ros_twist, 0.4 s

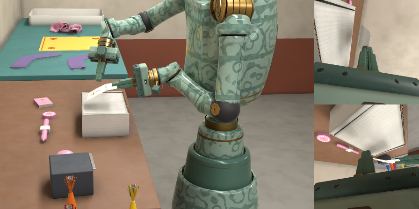R 464 -83 156, 24 60 -77, -93 37 0, 0. L 410 39 162, 98 2 -17, 17 -1 98, 0. Base. Camera 524 1687 667, -15 -93 -33, -99 15 3

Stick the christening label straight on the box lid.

right_twist: {linear: {x: 0.006, y: 0.028, z: -0.013}, angular: {x: 0.00, y: 0.00, z: 0.00}}
right_gripper: {position: 0.000}
left_twist: {linear: {x: -0.009, y: -0.096, z: -0.069}, angular: {x: 0.00, y: 0.00, z: -0.03}}
left_gripper: {position: 0.000}
cmd_vel: {linear: {x: 0.000, y: 0.000}, angular: {z: 0.000}}
